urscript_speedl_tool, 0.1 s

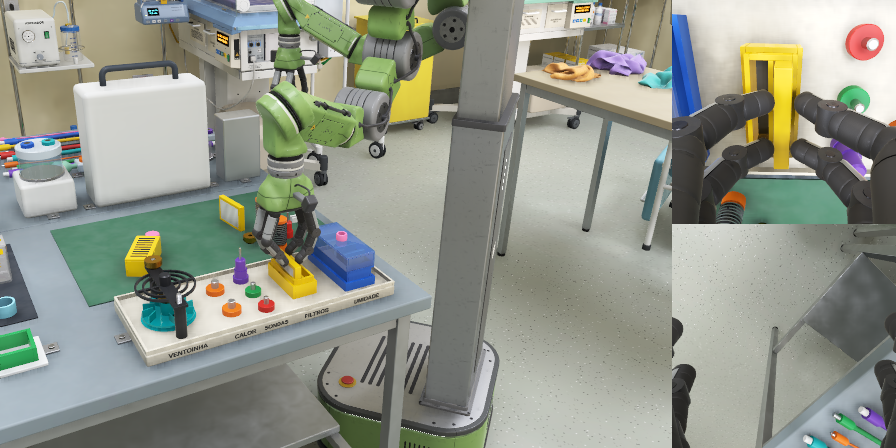R -113 533 1917, 0 100 0, -33 0 -94, 126, tips 18 -74 147, 18 74 147, -18 74 147, -18 -74 147. L -68 571 1080, 1 100 -2, -86 0 -51, 12, tips 18 14 145, 18 -14 146, -18 -14 145, -18 13 145. Base. Camera 650, 1 43 90, 100 -3 0

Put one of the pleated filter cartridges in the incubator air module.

speedl(in_tool([0.000, 0.000, 0.000, 0.00, 0.00, 0.00]), a=5) # right
rq_move(0) # right
set_thumb([0.000, 0.000, 0.000]) # right
set_index([0.000, 0.000, 0.000]) # right
set_middle([0.000, 0.000, 0.000]) # right
set_ring([0.000, 0.000, 0.000]) # right
speedl(in_tool([-0.183, 0.023, -0.095, 0.02, 0.00, -0.18]), a=5) # left
rq_move(225) # left
set_thumb([0.000, 0.000, 0.000]) # left
set_index([0.000, 0.000, 0.000]) # left
set_middle([0.000, 0.000, 0.000]) # left
set_ring([0.000, 0.016, 0.004]) # left
set_base([0.000, 0.000, 0.00])
